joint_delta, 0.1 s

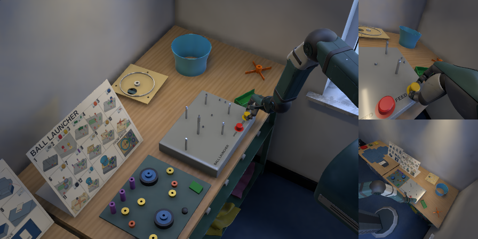R joints 17 81 87 -30 28, 635 -150 913, 23 23 -95, 77 -64 3, 9, tips 17 31 124, 15 64 125, 7 46 62. Torso joints 941. Base. Camera -129 884 2249, 51 -44 -74, -65 -76 0

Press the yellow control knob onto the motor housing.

R500500499501500491t501509498i501491498m500499501 B500500500
